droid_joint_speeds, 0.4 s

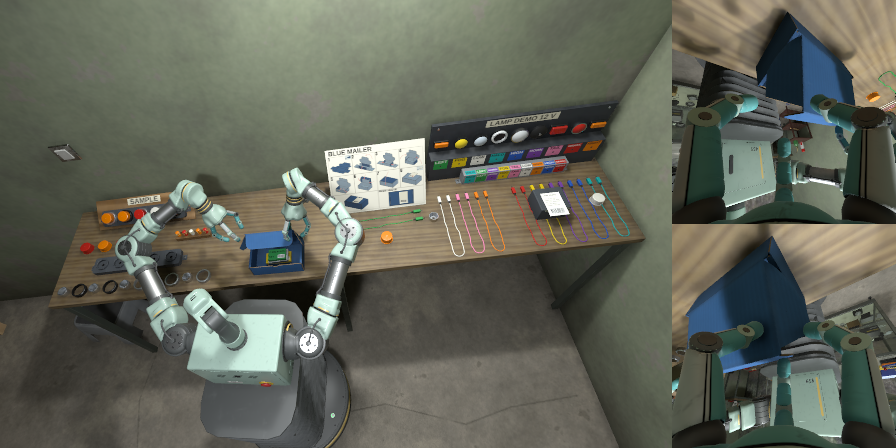R joints 111 24 -94 75 -97 131 -25, 474 -100 1026, -36 16 -92, -78 -59 20, 53, tips 0 -35 146, 29 17 147, -30 17 146. L joints 111 40 -87 91 -83 111 2, 454 126 1057, -21 -45 -87, 93 -36 -5, 68, tips 0 42 146, 36 -21 147, -36 -21 147. Torso joints 245. Base. Camera -275 -429 2238, 54 11 -83, 5 -99 -10

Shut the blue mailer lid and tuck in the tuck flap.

[-0.20, 0.19, 0.28, 0.14, 0.14, -0.26, 0.25, 0.63, 0.000, 0.000, 0.000, 0.000, 0.000, 0.000, 0.000, 0.000, 0.000, -0.22, 0.01, 0.09, 0.12, 0.05, -0.28, 0.19, 0.62, 0.000, -0.014, -0.004, -0.019, 0.010, -0.004, 0.018, 0.010, -0.005, 0.000, 0.000, 0.000, 0.000]
